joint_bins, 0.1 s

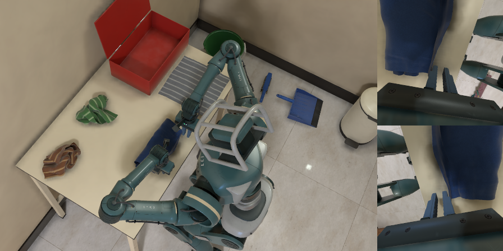R joints 111 46 -111 139 -82 70 -3, 282 -127 34, -4 10 -99, 100 2 -4, 14. L joints 108 36 -107 135 -84 69 6, 285 84 31, -2 -11 -99, -100 0 2, 14. Torso joints 263. Base. Camera -59 686 1758, 18 -44 -88, -86 -50 7

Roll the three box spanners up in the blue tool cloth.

130 129 130 128 131 129 128 32 129 129 129 129 130 129 128 33 128 128 128 128
